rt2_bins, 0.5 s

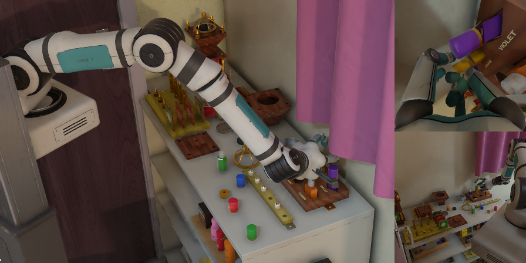R 572 -511 86, 86 15 -49, -31 91 -27, 30, tips 0 -26 147, -22 7 87, -9 -14 111, -15 21 147, -39 -13 146. Base. Camera -594 -1286 1115, 57 61 -55, 69 -72 -8

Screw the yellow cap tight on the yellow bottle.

0 128 127 127 128 123 160 204 128 128 128 128 128 128 128 128 128 128 128 128 128 128 128 128 128 128
